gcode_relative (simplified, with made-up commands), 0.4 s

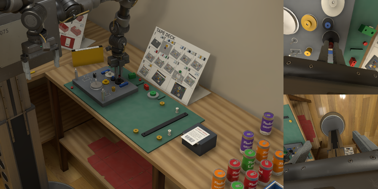R 316 -29 534, 0 0 -100, 0 -100 0, 110. L -3 605 89, 0 0 -100, 26 97 0, 13. Base. Camera 1506 -687 1335, -59 57 -57, 70 72 0

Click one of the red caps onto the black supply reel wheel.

T2 G91 G1 X-0.1 Y0.1 Z-9.9 A0.0 B0.0 C0.0 S0.0
